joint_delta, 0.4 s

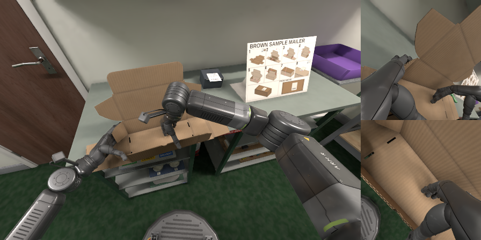R joints 76 9 -76 95 63 -92 45, 405 58 888, -33 -23 -92, 75 53 -40, 96, tips 16 -12 123, 21 106 124, 4 104 125, -12 107 122, -28 103 103. L joints -25 36 10 122 109 -23 18, 381 222 914, 33 -94 -4, -94 -33 3, 96, tips 19 38 105, 22 -130 106, 4 -131 108, -13 -131 105, -31 -125 83. Torso joints 270. Base. Head 3 45. Camera 96 5 1358, 66 4 -75, 6 -100 0

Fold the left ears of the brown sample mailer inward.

R510484503452528494446500t500500501i500500500m500514497r499505497l500501499 L509473500492510486469500t491499499i500501501m500500500r500500500l500500500 B500500500
